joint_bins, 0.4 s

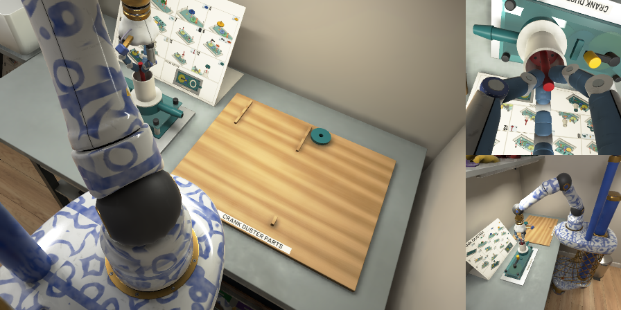R joints -64 37 -35 96 29 53 -58, 444 317 195, 1 7 -100, 26 96 7, 6, tips 0 -7 146, 13 8 147, -9 5 147. Torso joints 593. Base. Camera -104 -200 785, 56 24 -79, 48 -87 7

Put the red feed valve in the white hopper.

128 135 128 131 136 121 122 0 128 128 128 128 128 128 128 129 128 128 128 128 128
